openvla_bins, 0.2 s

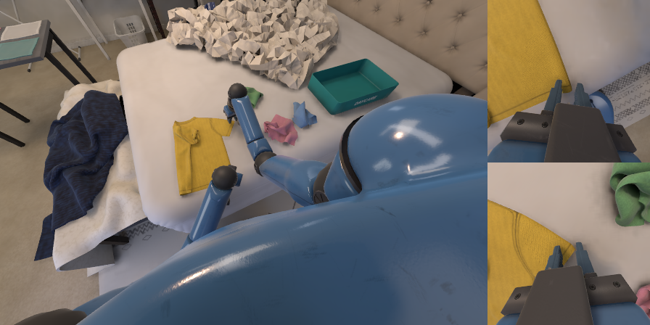R -60 -234 882, -16 22 96, 86 -44 24, 29. L -52 63 725, 3 7 100, 96 27 -5, 28. Base. Camera 691, 0 -48 -88

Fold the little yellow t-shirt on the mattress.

127 131 131 128 128 128 78 128 129 133 128 128 128 75 128 128 128
